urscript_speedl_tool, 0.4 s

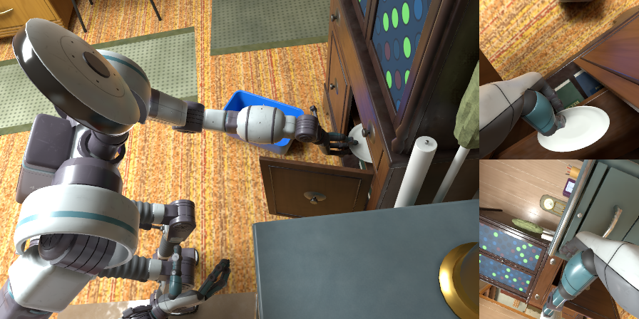R -260 1060 359, 32 -22 92, 94 1 -33, 119, tips 21 -14 152, 30 130 154, 6 130 155. L 263 1368 899, 96 27 1, 27 -96 0, 1, tips 22 -41 151, 30 -61 153, 6 -64 153. Camera 1778, -12 84 53, 99 14 0

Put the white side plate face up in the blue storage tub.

speedl(in_tool([0.000, 0.000, 0.000, 0.00, 0.00, 0.00]), a=5) # right
rq_move(0) # right
set_thumb([0.000, 0.000, 0.000]) # right
set_index([0.000, 0.000, 0.000]) # right
set_middle([0.000, 0.000, 0.000]) # right
speedl(in_tool([-0.001, 0.073, -0.020, -0.12, 0.00, 0.00]), a=5) # left
rq_move(255) # left
set_thumb([0.001, -0.019, -0.004]) # left
set_index([0.001, 0.017, -0.006]) # left
set_middle([0.002, 0.012, -0.002]) # left
